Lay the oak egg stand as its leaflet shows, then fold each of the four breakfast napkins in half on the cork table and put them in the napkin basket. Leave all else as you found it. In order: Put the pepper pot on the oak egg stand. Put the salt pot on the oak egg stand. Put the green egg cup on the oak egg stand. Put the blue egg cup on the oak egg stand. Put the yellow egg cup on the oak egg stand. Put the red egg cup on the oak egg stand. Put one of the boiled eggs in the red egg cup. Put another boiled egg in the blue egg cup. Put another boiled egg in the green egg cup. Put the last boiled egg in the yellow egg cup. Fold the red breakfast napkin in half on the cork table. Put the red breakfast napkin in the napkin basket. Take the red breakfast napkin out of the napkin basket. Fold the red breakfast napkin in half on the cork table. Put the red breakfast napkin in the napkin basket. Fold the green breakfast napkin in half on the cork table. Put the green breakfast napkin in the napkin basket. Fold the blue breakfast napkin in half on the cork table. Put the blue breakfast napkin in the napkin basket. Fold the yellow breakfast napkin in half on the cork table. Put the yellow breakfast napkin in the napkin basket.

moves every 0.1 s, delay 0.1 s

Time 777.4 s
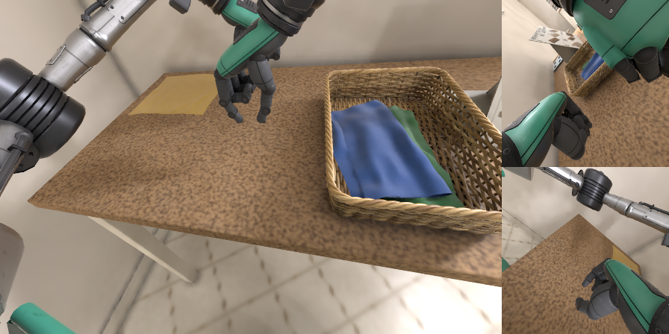C547 R489548326501600499403502522012t515528624i515566625m506543574r490540566l479539559e569514265 L497548366502598518403498522000t521456580i518454624m506457574r490460566l477461560e420526308 E522528

R487501506e487502504 L488501506
R493501504e494501501 L493501503
hold
hold
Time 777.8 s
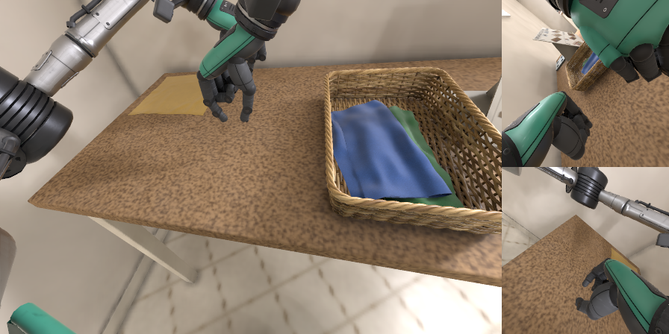C547 R482549329501600500403501522012t515528624i515566625m506543574r490540566l479539559e563514267 L491549369505598520403500522000t521456580i518454624m506457574r490460566l477461560e416526307 E522528

L500499499501500500500
hold
L500500500
hold
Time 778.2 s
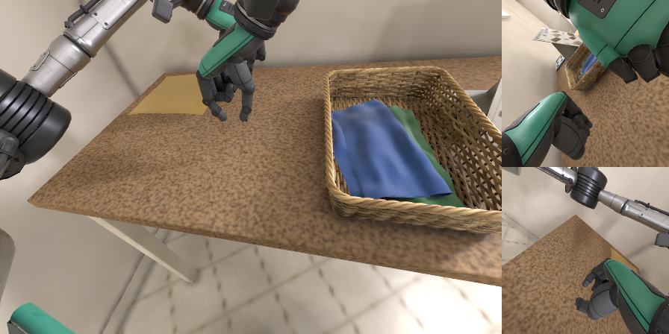C547 R482549329501600500403501522012t515528624i515566625m506543574r490540566l479539559e563514267 L491549369505598521403500522000t521456580i518454624m506457574r490460566l477461560e416527307 E522528

Lt500499506i499491503
Lt498506526i497473505
Lt495529542i496458503l501500500
Lt495553535i499452498
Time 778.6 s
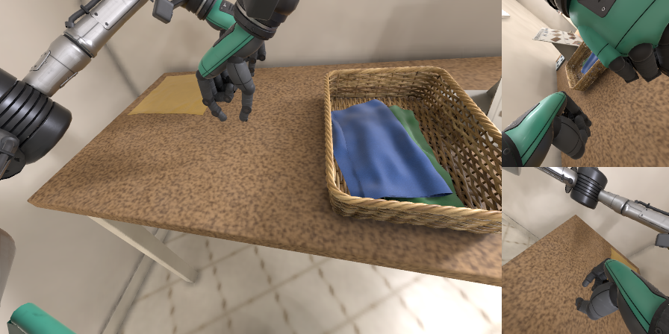C547 R482549329501600500402501522012t515528624i515566625m506543574r490540566l479539559e563514267 L491549369505598521403500522000t521456589i516445627m506457574r490460566l477461560e416527307 E522528

Lt496547518i500463495
Lt498530501i501477495
Lt499511498
hold
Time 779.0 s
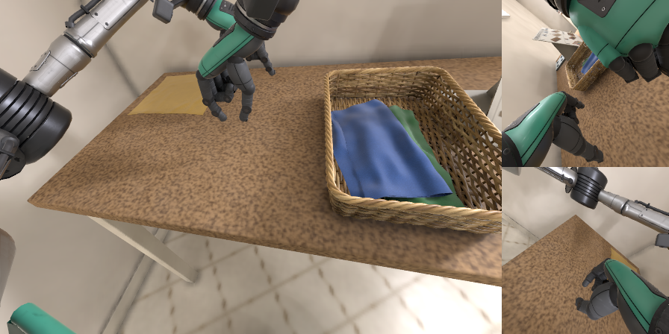C547 R482549329501600500403501522012t515528624i515566625m506543574r490540566l479539559e563514267 L491549369505598521403500522061t516505625i515402626m506457574r490460566l478461560e416527307 E522528

hold
Lt500501500
B502505500
B505516500
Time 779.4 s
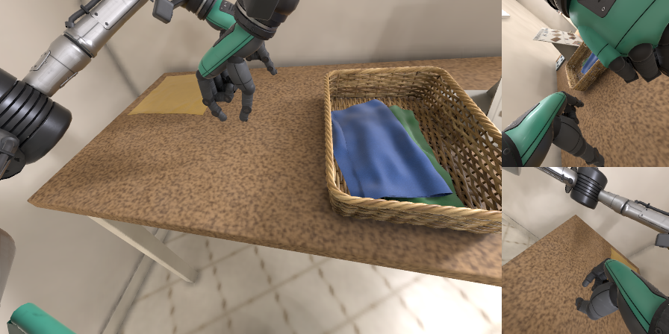C547 R482549329501600500403501522012t515528624i515566625m506543574r490540566l479539559e563514267 L491549369505598521403500522070t515512623i515397625m506457574r490460566l478461560e416527307 E522528

B509527500
B512537500
B514546500
B516554500
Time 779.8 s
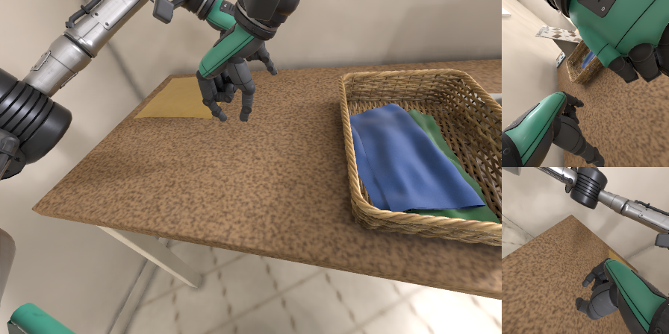C547 R482549329500600500403500522012t515528624i515566625m506543574r490540566l479539559e563514267 L491549369504598521403500522070t515512623i515397625m506457574r490460566l478461560e416527307 E522528

R499499499500500500500 B519559500
B520562500
B520562500
R500500500 B519561500
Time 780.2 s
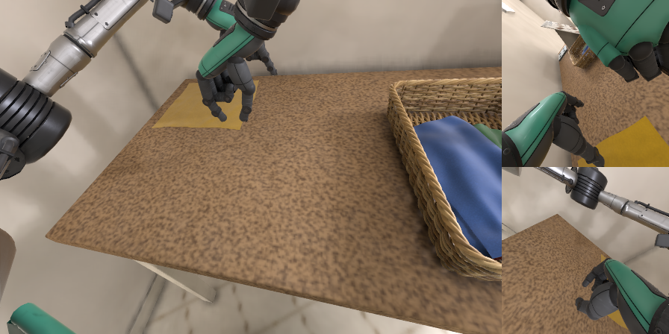C547 R482549329500600500403500522012t515528624i515566625m506543574r490540566l479539559e563514267 L491549369505598521403500522070t515512623i515397625m506457574r490460566l478461560e416526307 E522528

B518557501
B516551500
B513544500
B511535500
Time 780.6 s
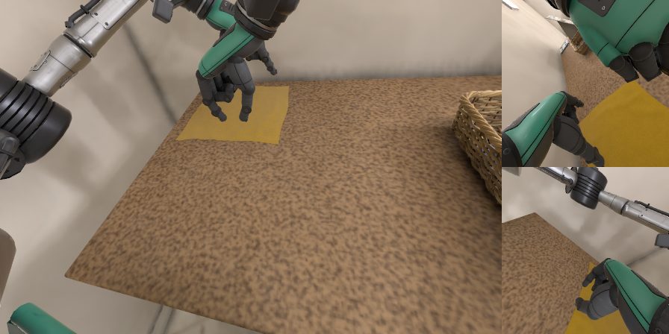C547 R482549329501600500402501522012t515528624i515566625m506543574r490540566l479539559e564514267 L491549369505598521402500522070t515512623i515397625m506457574r490460566l478461560e416526306 E522528

B508524500
B504512500
hold
hold
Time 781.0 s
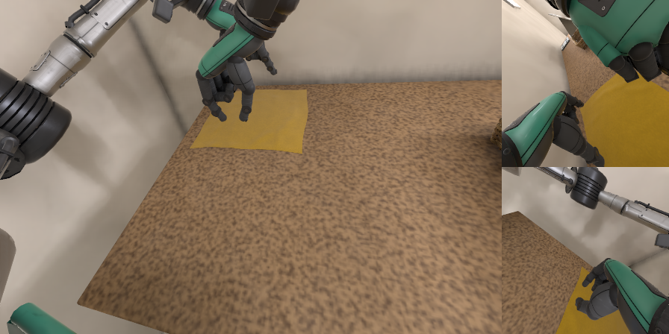C548 R482549329501600500402501522012t515528624i515566625m506543574r490540566l479539559e564514266 L491549369505598520402500522070t515512623i515397625m506457574r490460566l478461560e416526306 E522528

L501498498500500500500
hold
hold
L500500500
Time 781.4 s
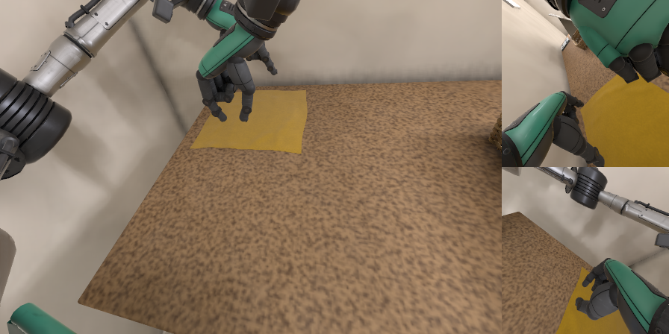C547 R482549329500600500403500522012t515528624i515566625m506543574r490540566l479539559e563514267 L491549369505598520403500522070t515512623i515397625m506457574r490460566l478461560e416527307 E522528

hold
hold
hold
Rt500498500i500502500 Lt500498501i500501500
R500501500t500493500i500507500 L500500501t500492502i500506501
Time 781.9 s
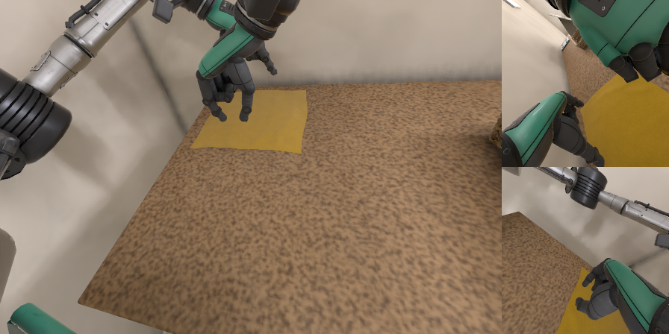C547 R482549329500600500403500522012t515528624i515566625m506543574r490540566l479539559e563514267 L491549369505598520403500522070t515512623i515397625m506457574r490460566l478461560e416527307 E522528

R501502501t500490500i500510500 L501502502t500487501i500511500
R501503503 L502504503t500488500
R501504504 L502505505t500490499i500505498
R500506504500500501500 L501505506t500490500i500506499
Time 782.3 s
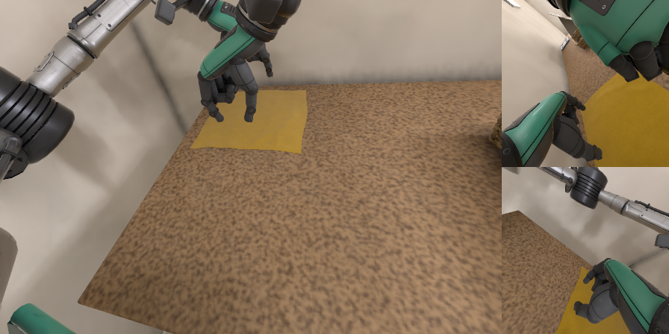C547 R483550330500600500403500522025t515519624i515575625m506543574r490540566l479539559e563515267 L491550370505598520403500522051t515500625i515410626m506457574r490460566l478461560e417527307 E522528

R501507504 L501506507t500487500i500511500
R501506505 L502506507501500500500t500495500i500505500
R501506505 L503506507t501485499i501514499m500500498r500499498l501499498
R501507504 L502506507t500499500i500503500m500499500r500500501l501500500
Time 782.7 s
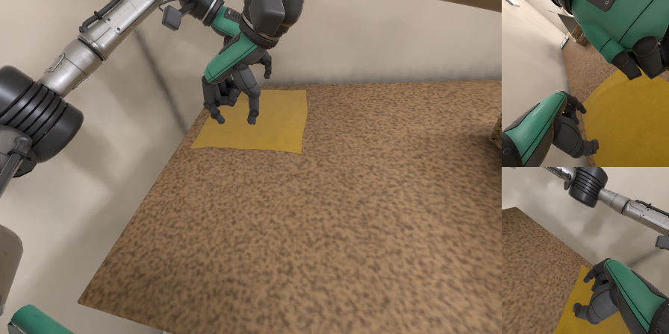C547 R483553332499600500403499522028t515517624i515577625m506543574r490540566l479539559e562517268 L492553373505598521403500522035t515487624i515418625m506457574r490460566l478461560e419528308 E522528

R501507505500500501500 L502506507t500498500i500503500r500500501
R501506505 L503506507t500494499i500508499m501500500r499500500l500500501
R501506505 L503507507t501481497i502520497m500500497r500500497l500500498
R501506504 L502507507t500498500i500502500m500501500r499500500l500499500
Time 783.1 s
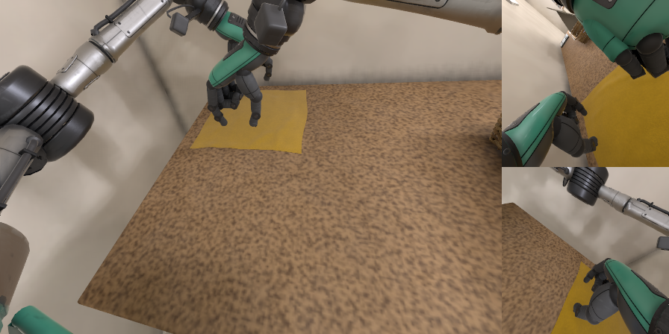C547 R483556334499600500403499522028t515517624i515577625m506543574r490540566l479539559e562519268 L493556376505598521403500522027t515483624i516425625m506456574r490460566l479461560e422528309 E522528

R501506505501500501500 L502506507t500507501i499491501r500500501
R501506505 L502506507501500501500m500500502l500500501
R502507505 L503506506
R501507505 L502506506
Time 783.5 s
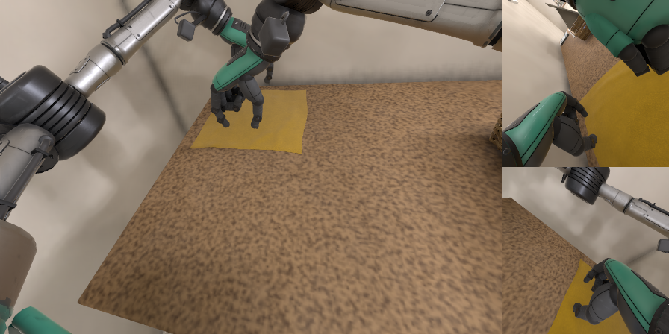C547 R484559336498600501403498522028t515517624i515577625m506543574r490540566l479539559e561521269 L494559380504598521403499523025t515481624i515425625m506457574r490460566l479461560e426529310 E522528

R501506505500500501500 L502506507
R501505504 L502505506
R501504503 L502504505
R500503502 L501503504501500500500
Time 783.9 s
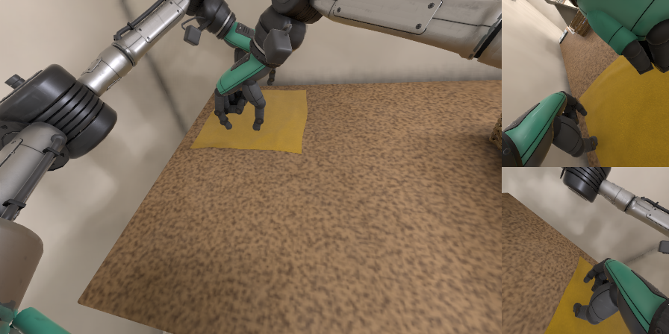C547 R484562338497600501403497522028t515517624i515577625m506543574r490540566l479539559e560523269 L495562382504598521403499522028t515483624i515423625m506456574r490460566l479461560e430530310 E522528

R500503501 L500502503
L500501501
hold
R500499500
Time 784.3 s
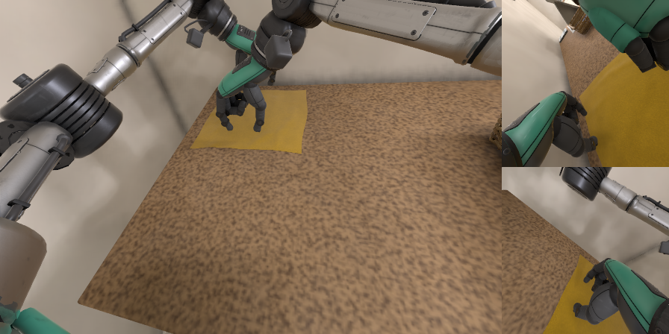C547 R484563339497600501403497522028t515517624i515577625m506543574r490540566l479539559e559524270 L496563384504597522403499522028t515483624i515423625m506456574r490460566l479461560e431530311 E522528

hold
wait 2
R500501500 L500501499
R500502500 L500502500
R500504500 L500504500
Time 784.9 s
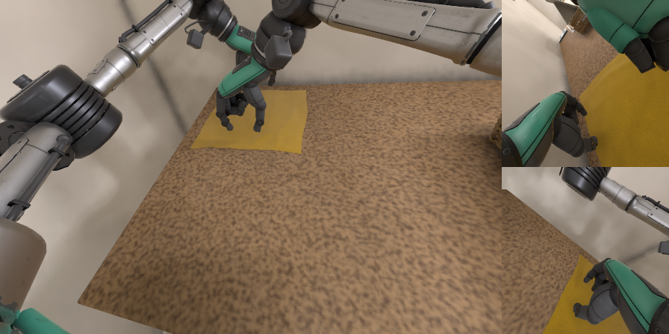C547 R484563339497600501403497522028t515517624i515577625m506543574r490540566l479539559e559524270 L496563384504597522403499523028t515483624i515423625m506456574r490460566l479461560e431530311 E522528

R500505500 L501506500
R500507500 L500507500
R500508500e501500500 L500507500
R500508499 L500508500
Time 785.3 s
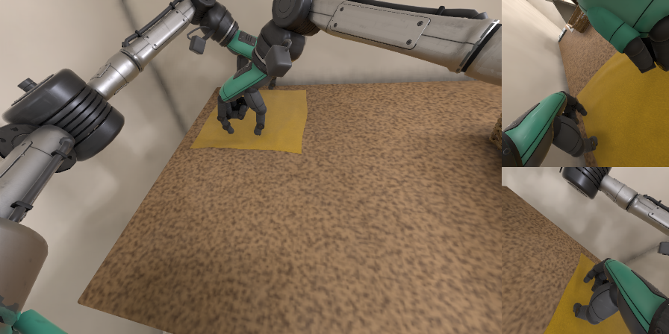C547 R484566340497600501403497522028t515517624i515577625m506543574r490540566l479539559e559525270 L496566384504597522403499523028t515483624i515423625m506456574r490460566l479461560e431531311 E522528

R500507500 L500508500
R500506500 L500507500
R500505500 L500506500
R500504499 L500504500
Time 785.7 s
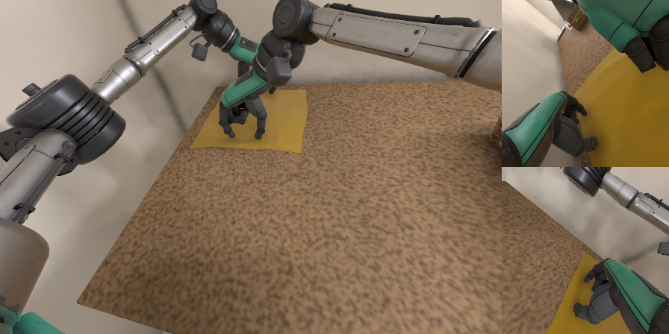C547 R484569340497600501403497522028t515517624i515577625m506543574r490540566l479539559e559526270 L496569384504597522403499523028t515483624i515423625m506456574r490460566l479461560e431533311 E522528

R500503499 L500503499
hold
hold
hold
Rt501505501i500495500 L500502500t500494500i500505500
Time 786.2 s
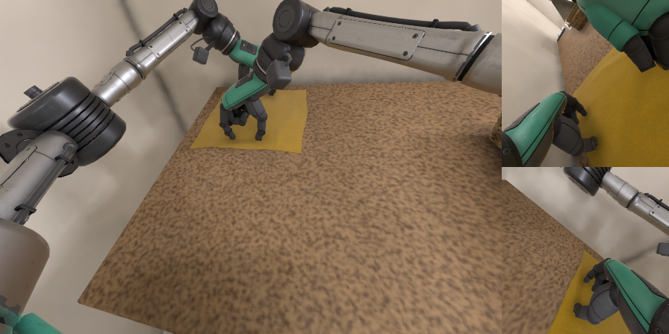C547 R485569340497600501403497522028t515517624i515577625m506543574r490540566l479539559e560526270 L496570384504597522403499522028t515483624i515424625m506456574r490460566l479461560e430534311 E522528

R499502500500500499500t501511500i500489500 Lt500488500i500510500
Rt501512500i500488500 Li500511500
R499503500t500513500i500489500 Lt501488500i501512500
Rt501510498i501493498m500500499 Lt501495499i501506499
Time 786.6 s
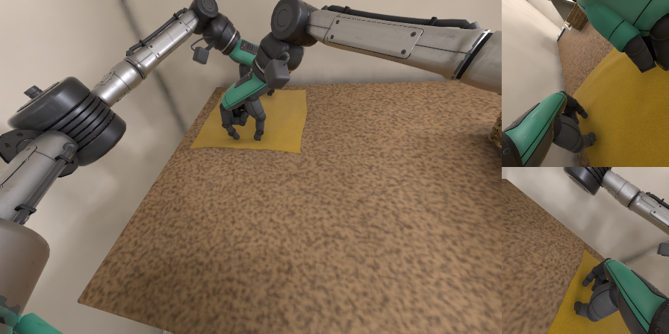C547 R485569340498600501403498522018t515521625i516566625m506543574r490540566l479539559e559526270 L496570384504597522403499523016t515474624i514430626m506457574r490460566l479461560e430534311 E522528

Rt502524494i503482494m500500497r500500497l500500498 Lt502482494i504521494m500500498r500500498l500500498
Rt504537486i505472487 Lt503471488i506532487m500500497r500500497l501500497
Rt504534486i504474487m500500497r500500497l501500497 Lt503471487i505532486m500500497r500500497
Rt502519492i502486493m500500497r500500497 Lt502480491i503519491m500500497r500500497l501499497
